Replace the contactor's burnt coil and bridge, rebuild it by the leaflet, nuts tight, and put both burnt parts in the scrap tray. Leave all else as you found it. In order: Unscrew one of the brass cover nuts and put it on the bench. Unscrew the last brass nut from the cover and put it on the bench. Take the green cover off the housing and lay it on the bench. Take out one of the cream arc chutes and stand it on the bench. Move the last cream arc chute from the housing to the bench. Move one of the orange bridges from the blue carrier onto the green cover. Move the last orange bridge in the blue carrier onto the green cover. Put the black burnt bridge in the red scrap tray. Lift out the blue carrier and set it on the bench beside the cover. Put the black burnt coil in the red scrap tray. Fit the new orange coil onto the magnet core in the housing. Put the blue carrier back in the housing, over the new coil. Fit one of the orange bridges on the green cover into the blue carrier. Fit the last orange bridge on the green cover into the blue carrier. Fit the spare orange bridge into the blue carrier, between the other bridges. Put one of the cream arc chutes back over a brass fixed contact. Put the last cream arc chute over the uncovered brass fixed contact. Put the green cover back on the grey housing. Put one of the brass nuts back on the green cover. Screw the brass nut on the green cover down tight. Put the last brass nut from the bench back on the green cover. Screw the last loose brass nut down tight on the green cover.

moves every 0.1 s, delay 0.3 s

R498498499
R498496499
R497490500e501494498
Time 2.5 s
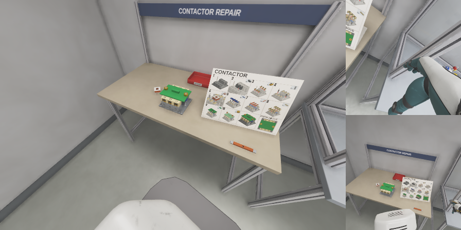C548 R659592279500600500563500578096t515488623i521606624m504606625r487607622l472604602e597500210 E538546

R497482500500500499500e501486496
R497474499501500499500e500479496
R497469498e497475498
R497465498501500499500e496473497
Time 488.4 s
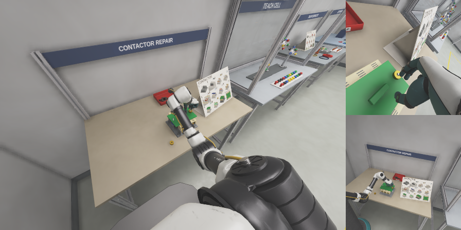C546 R526639394501600500560499580037t514521624i523573625m506573625r490540566l479539559e533621305 E468546

R487499480500480501500
R487499480500480501500
R487499480500480500500
R487498480500480500500
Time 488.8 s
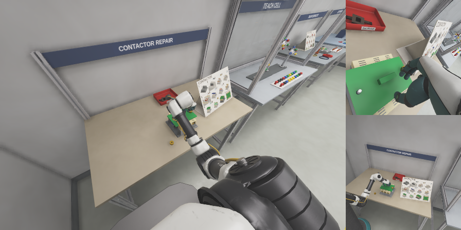C546 R520640387501600501535499594038t515521625i523573625m506574626r490540566l479539559e538626297 E468546

R487499480499480500500
R486499480499480500500
R487499480500480500500
R487498480500480501500
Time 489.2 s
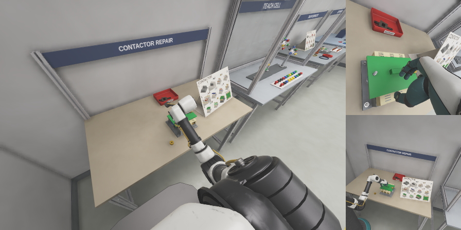C546 R515640379500600501508499600038t515521625i523573625m506574626r490540566l479539559e542629291 E468546

R487498481500480501500
R486499480500480500500
R486499480500480500500
R486499480499480500500
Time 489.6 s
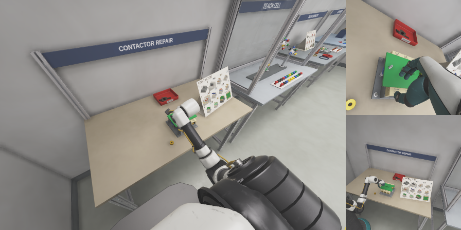C546 R510640372500600500480500598038t515521625i523573625m506574626r490540566l479539559e547630286 E468546

R487499481499480500500
R487499481500480500500
R487499482500480501500
R488501483500480501500
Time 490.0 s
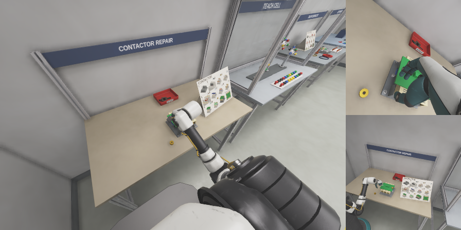C546 R505640364501600500454500589038t515521625i523573625m506574626r490540566l479539559e551631283 E468546

R490502486500481500500
R491505487500482500500
R491509488499485500500
R491519488499491500500
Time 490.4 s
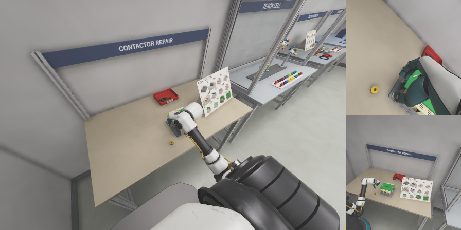C546 R500640357500600501431500573038t515521625i523573625m506574626r490540566l479539559e555630282 E468546

R492530490
R495538493
R498540497
R499535500
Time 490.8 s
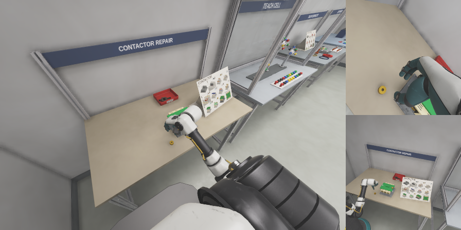C546 R497646353500600500420500560038t515521625i523573625m506574626r490540566l479539559e555630280 E468546

R500528500
R499515500
R499505499
hold
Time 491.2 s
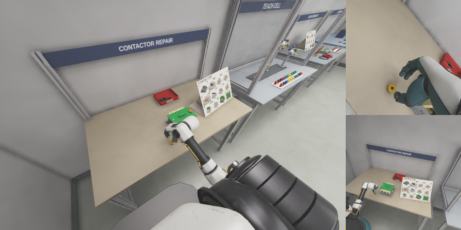C546 R496661352500600500420500560038t515521625i523573625m506574626r490540566l479539559e552633272 E468546

hold
hold
hold
hold
R499499501
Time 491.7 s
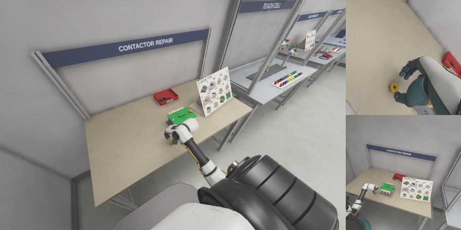C546 R496664352500600500420500560038t515521625i523573625m506574626r490540566l479539559e551634270 E468546

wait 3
R500507499
R500516499
R500521498
R499519499
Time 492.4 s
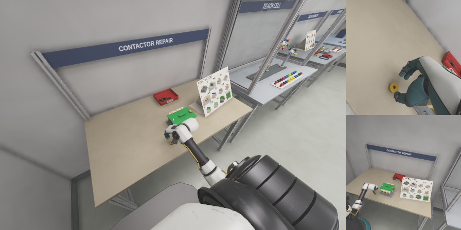C546 R496664352500600500420500560038t515521625i523573625m506574626r490540566l479539559e551634270 E468546

R499515500
R499510500
R499504500
R499501499
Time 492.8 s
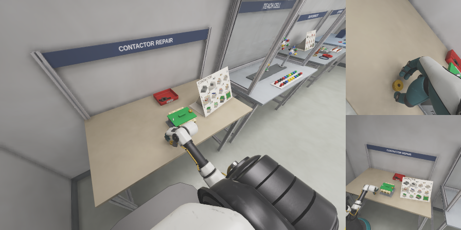C546 R497672352500600500420500560038t515521625i523573625m506574626r490540566l479539559e550634268 E468546

hold
hold
Rt500513500i500489500m500487500
hold
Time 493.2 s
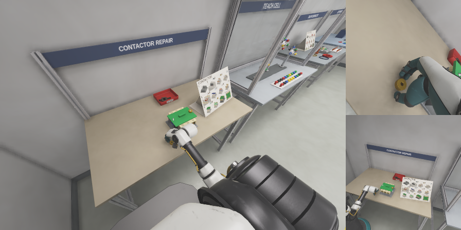C546 R497675352500600500420500560038t515521625i523573625m506574626r490540566l479539559e550635268 E468546

Rt500505499m500492499
Rt500508497i500499499m500498498
Rt501515495i499496498m500495496r500500497l500500498
Rt502520494i499494498m500493497l501500497
R499496500i499493498m500491497r500500497
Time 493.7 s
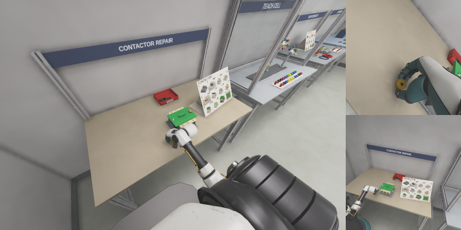C546 R497675352500600500420500560022t515528625i524565626m506565626r490540566l479539559e550635268 E468546

R499491500t501517495i499492498r500500497l501501497
R499486500t501516495
R499483499r500500497l500500498
R499485499m499491496r500500497l500500498
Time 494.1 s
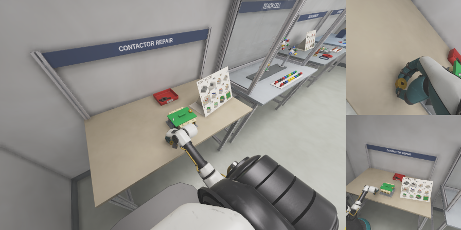C546 R497675352500600500420500560020t515531624i524565625m506566625r490540563l479539557e550635268 E468546

hold
R499496500
Rr499501498l500501498
hold
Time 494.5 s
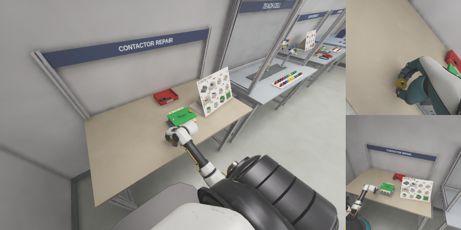C546 R497669352500600500420500560020t515530624i524565625m506565625r491540559l479540554e551634269 E468546

R500497499
R500488499r500502499l500501499
R499477499
R499465500
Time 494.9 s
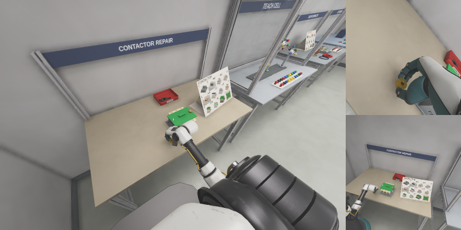C546 R497669352500600500420500560020t515530624i524565625m506565625r490541557l479541552e551634269 E468546

R499457500
R499454501
R499456503500499501500
R500465508500497500500
